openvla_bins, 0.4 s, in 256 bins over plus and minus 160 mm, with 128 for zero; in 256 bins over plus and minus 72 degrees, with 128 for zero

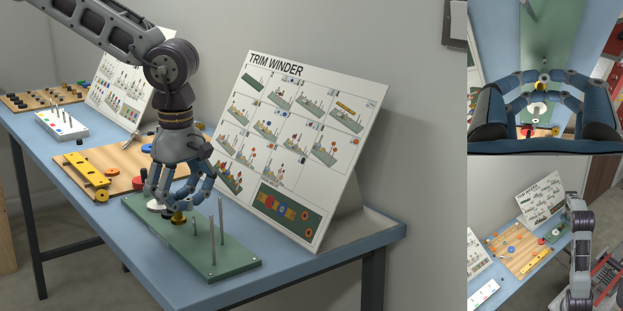R -90 87 1073, 4 93 36, -75 26 -60, 12, tips 18 -15 131, 18 13 131, -18 9 130, -18 -8 130. Base. Camera 1335, -4 -94 -35

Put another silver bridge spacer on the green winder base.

131 131 125 128 128 127 0 128 128 128 128 128 128 128 128 128 128 128 128 128 128 128
